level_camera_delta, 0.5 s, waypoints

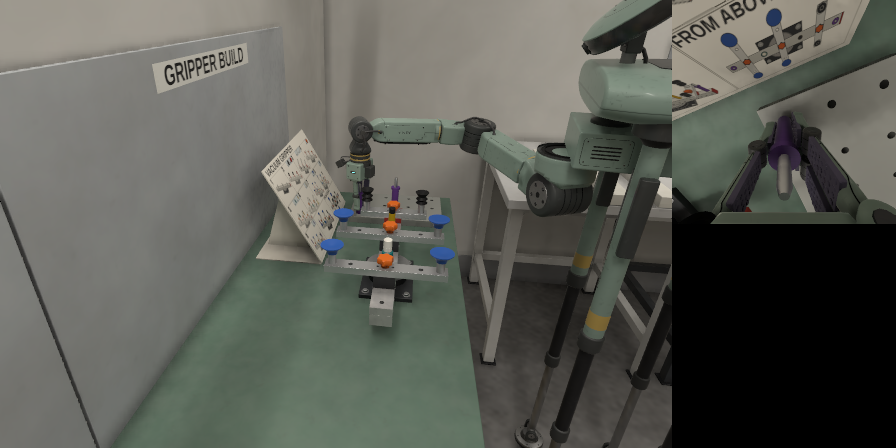R 70 587 1314, 0 100 0, 54 0 84, 18. Base. Camera 644, -1 45 89, 100 1 0

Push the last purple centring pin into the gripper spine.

R501353484501499500482
